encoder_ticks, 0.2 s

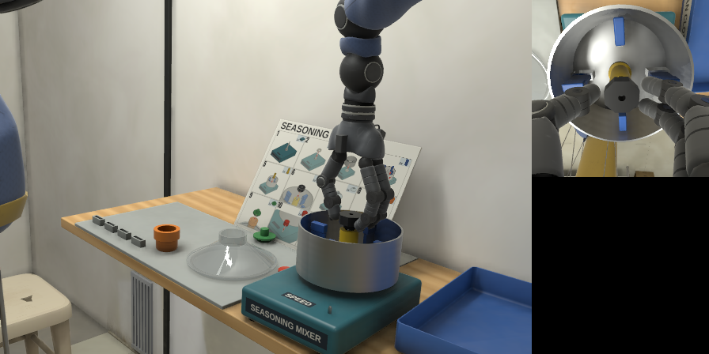R joints 116 55 -133 111 -67 6 -108, 678 -425 191, -2 -2 -100, -34 -94 2, 50, tips 0 -37 177, 15 35 178, -15 36 178. Torso joints 845. Base. Camera -327 -744 523, 87 43 -25, 46 -89 5
3364,2672,538,3316,1288,2116,824,50,0,-37,177,15,35,178,-15,36,178,845,0,0,2048

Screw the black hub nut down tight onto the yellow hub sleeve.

3377,2664,516,3321,1303,2113,558,50,0,-37,177,15,35,178,-15,36,178,844,0,0,2048
